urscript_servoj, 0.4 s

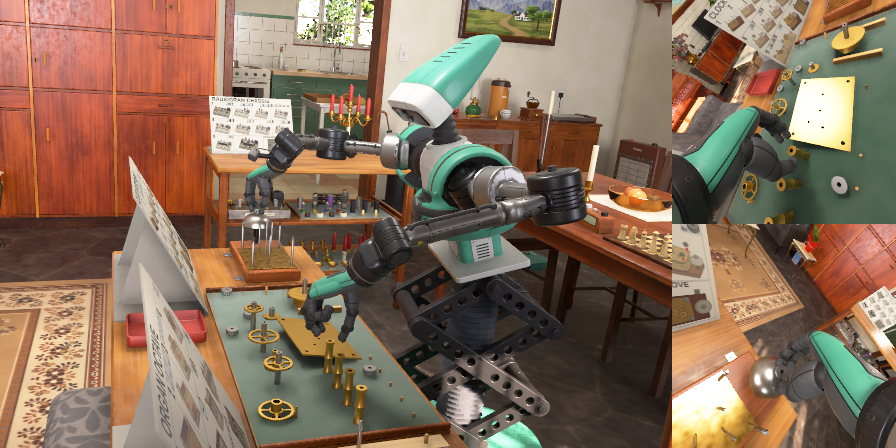R joints 103 38 -81 107 55 -115 111, 559 -162 131, -1 0 -100, 60 -80 0, 17, tips 15 30 124, 24 62 126, 6 62 125, -10 42 56, -22 42 51. L joints 64 110 -62 98 134 -53 -60, 433 517 89, 0 0 -100, -82 58 0, 31, tips 15 -24 124, 23 -70 125, 6 -70 125, -10 -40 66, -21 -39 60. Torso joints 130. Base. Camera 594 1579 595, -14 -95 -27, -99 12 8
servoj([1.7962, 0.6664, -1.4088, 1.8628, 0.9645, -2.0046, 1.9440]) # right
rq_move(211) # right
set_thumb([0.015, 0.030, 0.124]) # right
set_index([0.024, 0.062, 0.126]) # right
set_middle([0.006, 0.062, 0.125]) # right
set_ring([-0.010, 0.042, 0.056]) # right
set_little([-0.022, 0.042, 0.051]) # right
servoj([1.1246, 1.9147, -1.0762, 1.7036, 2.3388, -0.9301, -1.0402]) # left
rq_move(172) # left
set_thumb([0.015, -0.024, 0.124]) # left
set_index([0.023, -0.070, 0.125]) # left
set_middle([0.006, -0.070, 0.125]) # left
set_ring([-0.010, -0.040, 0.066]) # left
set_little([-0.021, -0.039, 0.060]) # left
set_torso([0.130])
set_base([0.000, 0.000, 0.0000])

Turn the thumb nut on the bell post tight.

servoj([2.1481, 0.4232, -1.8762, 1.4646, 1.5881, -2.0144, 2.6720]) # right
rq_move(250) # right
set_thumb([0.017, 0.045, 0.120]) # right
set_index([0.023, 0.054, 0.123]) # right
set_middle([0.006, 0.055, 0.122]) # right
set_ring([-0.010, 0.042, 0.057]) # right
servoj([1.1229, 1.9130, -1.0777, 1.7053, 2.3363, -0.9269, -1.0385]) # left
set_thumb([0.016, -0.024, 0.124]) # left
set_little([-0.021, -0.039, 0.059]) # left
set_torso([0.132])
set_base([0.000, 0.000, 0.0001])
